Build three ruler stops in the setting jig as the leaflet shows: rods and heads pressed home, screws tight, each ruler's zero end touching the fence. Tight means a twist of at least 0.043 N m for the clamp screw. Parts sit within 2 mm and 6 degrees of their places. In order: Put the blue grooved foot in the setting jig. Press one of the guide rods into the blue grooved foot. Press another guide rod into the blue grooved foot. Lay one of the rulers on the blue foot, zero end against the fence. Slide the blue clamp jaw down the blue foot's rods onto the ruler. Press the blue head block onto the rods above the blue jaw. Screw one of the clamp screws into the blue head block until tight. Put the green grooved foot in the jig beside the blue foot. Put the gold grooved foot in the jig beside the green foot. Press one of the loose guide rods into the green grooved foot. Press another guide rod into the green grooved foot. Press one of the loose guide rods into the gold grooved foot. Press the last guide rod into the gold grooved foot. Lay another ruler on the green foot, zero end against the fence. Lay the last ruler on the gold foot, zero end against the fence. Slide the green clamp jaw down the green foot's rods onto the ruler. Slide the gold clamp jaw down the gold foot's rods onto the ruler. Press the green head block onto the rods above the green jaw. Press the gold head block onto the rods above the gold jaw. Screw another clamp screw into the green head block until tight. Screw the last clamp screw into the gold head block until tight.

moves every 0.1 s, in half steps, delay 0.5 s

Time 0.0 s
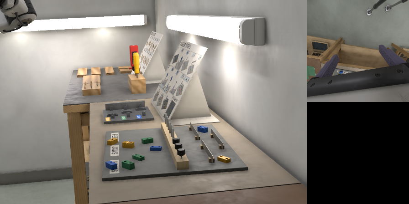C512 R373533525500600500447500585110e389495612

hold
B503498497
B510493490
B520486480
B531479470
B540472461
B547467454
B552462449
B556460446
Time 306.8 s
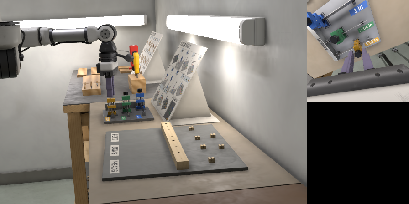C512 R453577656499600500502500400022e364519652

R498500499500382500500
R500500500500380500500
R500500500500382500500e500486497
R500500500500382500500
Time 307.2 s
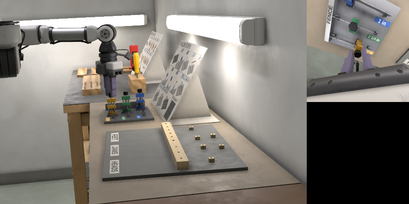C512 R453577656499600500574501433022e364517652

R500500500500382500500
R500500500502386501500
R500500500500410500500
R500500500500440500500e498494499
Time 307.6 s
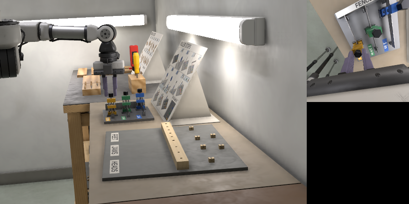C512 R453577656499600500600501509022e364513651

R500500500500470500500
hold
hold
R500500500500502500497
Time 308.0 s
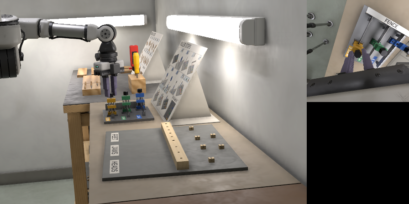C512 R453577656499600500562501579022e364509651

hold
hold
hold
R500500500500500500497
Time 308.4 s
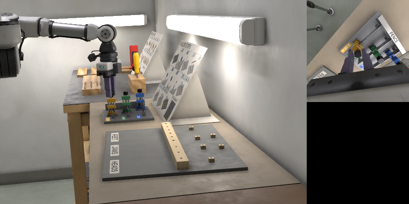C512 R453577656499600500537500593022e364508650

hold
R500500500500502500500
R500500500500516500500
R500500500500536500500
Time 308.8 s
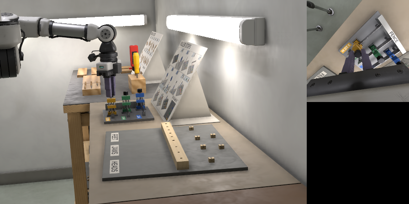C512 R453577656499600500538500592019e364508650

R500500500500570500500
R500500500500598500500
R500500500500614500500
R500500500500618500500
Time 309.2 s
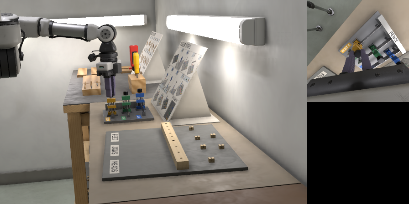C512 R453577656499600500538500592017e364508650

R500500500500620500500
R500500500500618500500e499528504
R500500500500618500500
R500500500500618500500
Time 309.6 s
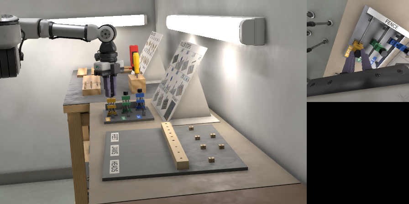C512 R453577656499600500574501567017e364510651

R500500500500618500500
R500500500500618500500
R500500500499618502500
R500500500499618502500
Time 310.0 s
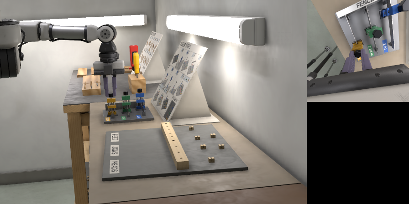C512 R453577656499600500600501492017e364514652

R500500500500618500500
R500500500500618500500
R500500500500620500500
R500500500500620500500
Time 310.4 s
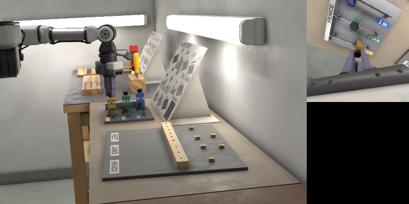C512 R453578656499600500562501421017e363517652

R500500500500618500500e499520502
R500500500499618502500
R500498500499618502500
R500498500500618500500
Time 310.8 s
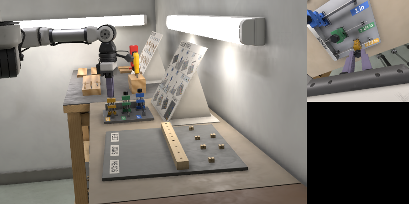C512 R453578656499600500485500401017e363520652

R500500500500618500500
R500500500500618500500
R500500500499618502500
R500498500500614500500
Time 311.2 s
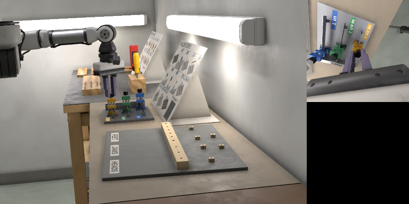C512 R453578656499600500417500444017e363523653

R500498500500590500500
R500500500500560500500
R500500500502530501500
hold
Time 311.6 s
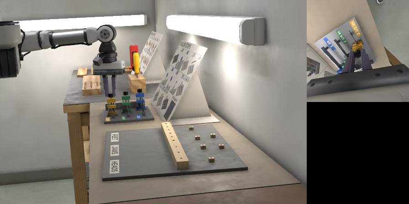C512 R453578656500600500403499523017e363524653

hold
hold
R500498500500498500505
hold
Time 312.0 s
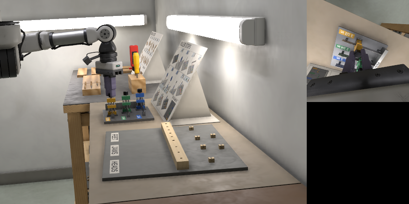C512 R453577656499600500435500576017e364525653

R500500500500500500500
R500500500
hold
hold
R500500500500492500500
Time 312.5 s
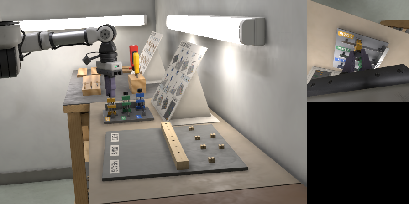C512 R453578656499600500439499579017e364525653

R500500500500476500500
R500500500500446500500
R500500500500414500500e500498500
R500500500500392500500
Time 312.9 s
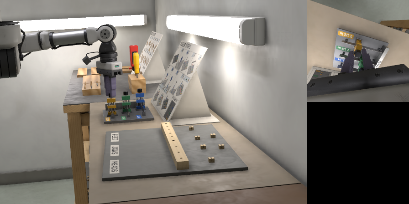C512 R453577656499600500439499579022e364525653

R500500500500384500500
R500500500500382500500
R500500500501382498500
R500500500501382498500e496498499
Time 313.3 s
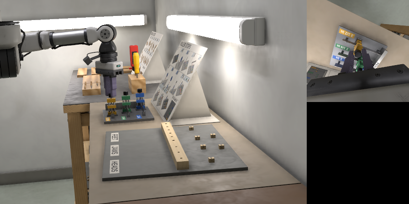C512 R453577656499600500426499567022e364525653

R500498500501382498500
R500500500498380499500
R500500500498380499500
R500500500500382500500
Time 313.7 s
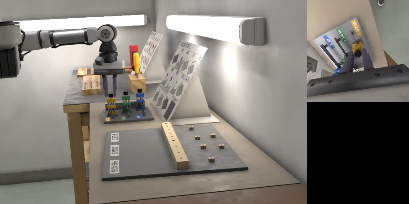C512 R453577656499600500400499496022e364523653

R500500500502382501500
R500500500500382500500
R500500500501382498500
R500500500501382498500
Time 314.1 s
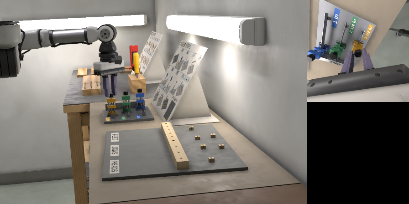C512 R453577656499600500435500424022e364522653

R500500500500382500500e498492499
R500500500500382500500
R500500500500382500500
R498500499500382500500
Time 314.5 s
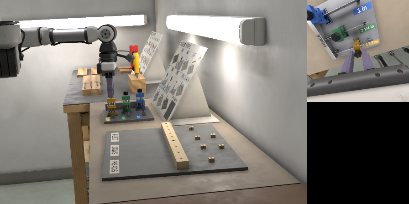C512 R453577656499600500512500401022e364519652

R498500499500382500500
R500500500500382500500
R500500500500382500500e502482497
R500500500500382500500
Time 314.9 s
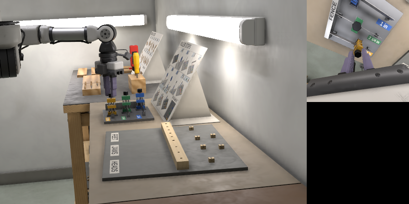C512 R453577656499600500581501441022e364517652

R500500500500382500500
R500498500502398501500e502482497
R501500498500424500500
R500500500500456500500
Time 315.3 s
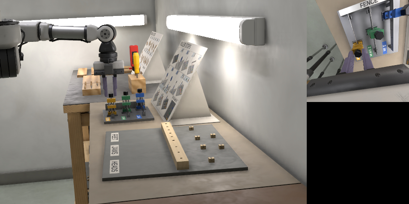C512 R453577656499600500598501519022e364513651

hold
R500500500500496500500
hold
R500500500500500500497
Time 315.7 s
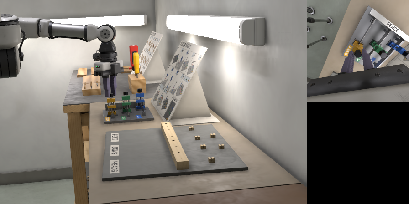C512 R453577656499600500555500583022e364509651

R500500500500500500496
hold
hold
R500500500500500500497
hold
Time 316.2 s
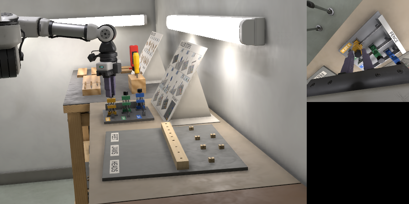C512 R453577656499600500538500593022e364508650

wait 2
R500500500500510500500
R500502500500526500496
R500502500500552500509
R500502500500584500500
R500502500500608500500
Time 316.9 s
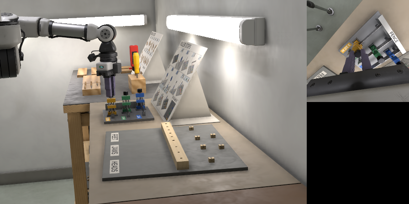C512 R453577656499600500538500593017e364508650

R500502500500618500500
R500500500500618500500e496528505
R500500500500618500500
R500500500500618500500
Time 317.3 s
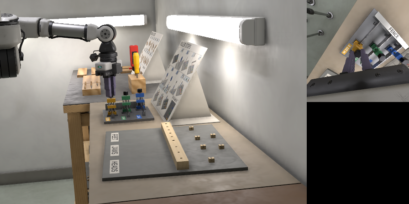C512 R453577656499600500553500585017e364509651

R500500500500618500500
R500500500500618500500
R500500500500618500500
R500500500500620500500
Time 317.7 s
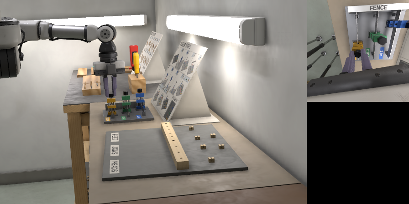C512 R453577656499600500597501523017e364513651

R500500500500618500500
R500500500500618500500
R500500500500618500500
R500500500499618502500e503516502
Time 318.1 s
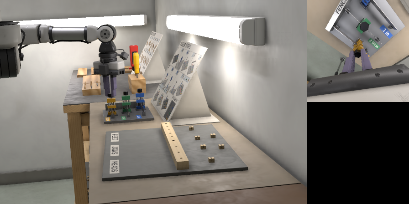C512 R453577656499600500583501444017e363516652

R500500500499618502500
R500500500500618500500
R500500500500618500500
R500500500500618500500
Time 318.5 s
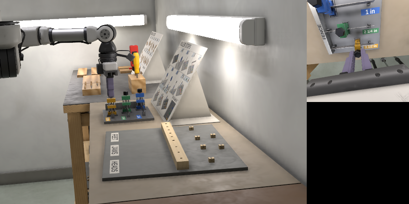C512 R453578656499600500515500401017e363519652

R500500500500620500500
R500500500500620500500
R500500500500618500500
R500500500499618502500e506514502
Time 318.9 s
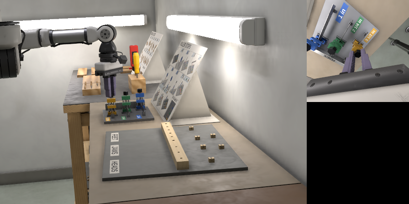C512 R453578656499600500438500422017e363522652

R500500500500618503500
R500500500502602501500
R500498500500574500500
R500498500500544500500
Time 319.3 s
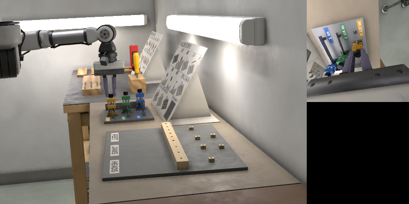C512 R453578656500600500400500493017e363523653

hold
R500500500
R500500500500500500500
hold
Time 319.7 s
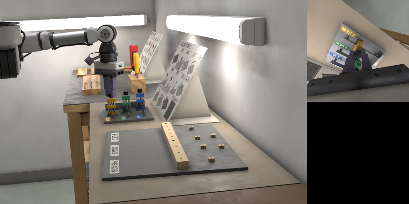C512 R453578656499600500424499565017e364525653

R500500500500500500510
R500500500500500500505
hold
hold
hold
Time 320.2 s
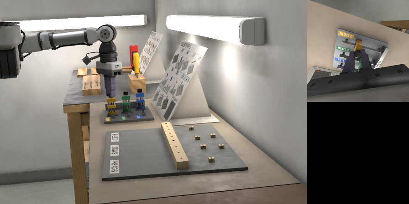C512 R453578656499600500439499579017e364526653

hold
R500500500500498500500
R500500500500484500500
R500500500500464500500
R500500500500432500500
R500500500500406500500
R500500500500392500500
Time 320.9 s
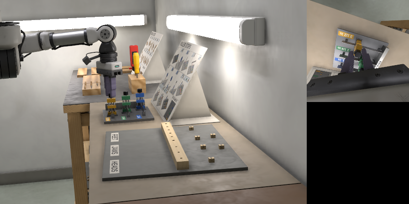C512 R453578656499600500439499579022e364526653

R500500500500388500500
R500500500501388498500e496498499
R500500500501388498500
R500500500500388500500
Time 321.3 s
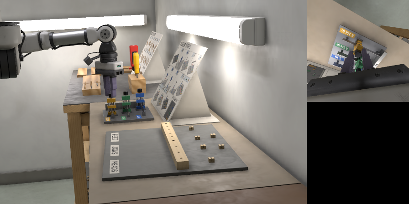C512 R453578656499600500421499562022e364525653

R500500500500388500500
R501500498500388500500
R500500500501388498500
R500500500501388498500
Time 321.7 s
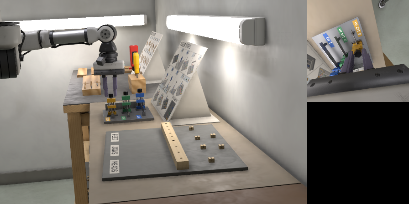C512 R453578656499600500401499490022e364523653

R500500500500388500500
R500500500500390500500e500496500
R500500500500390500500
R500500500501388498500
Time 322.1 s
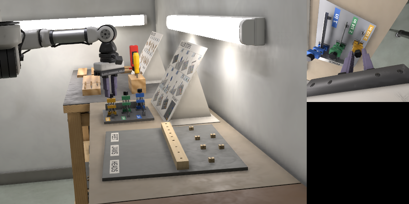C512 R453578656499600500436499423022e364522653

R500500500501388498500
R500498500500388500500
R500500500500388500500
R500500500500388500500
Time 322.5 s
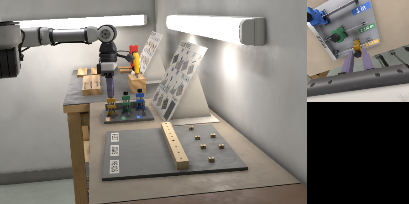C512 R453578656499600500509500400022e364519652

R498500499500392500500
R500500500500416500500
R500500500500442500500
R500500500500470500500
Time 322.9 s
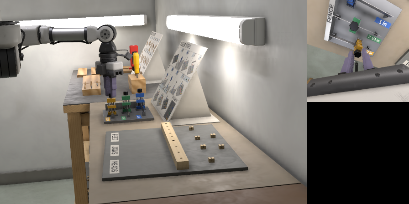C512 R453577656499600500576501435022e364517652

hold
hold
R500500500500502500497
hold
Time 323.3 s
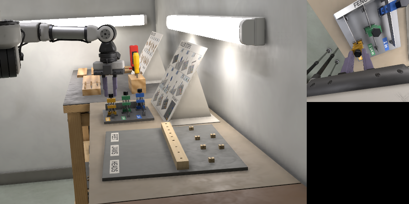C512 R453578656499600500600501501022e364514651

hold
R500500500500500500497
hold
R500500500500500500497
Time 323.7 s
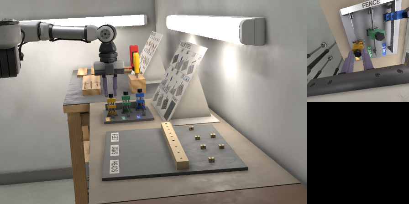C512 R453578656499600500599501514022e364513651

hold
hold
R500500500500502500496
R500502500500516500508e499510502
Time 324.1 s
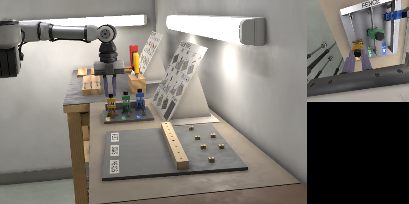C512 R453577656499600500599501513017e364513651

R500502500500536500500
R500502500500568500500
R500502500500594500500
R500502500500608500500
R500502500500612500500
R500502500500614500500
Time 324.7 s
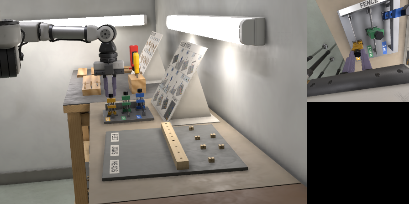C512 R453578656499600500600501507017e364513651

R500502500500612500500
R500502500500612500500e503520502
R500500500500612500500
R500500500499612502500
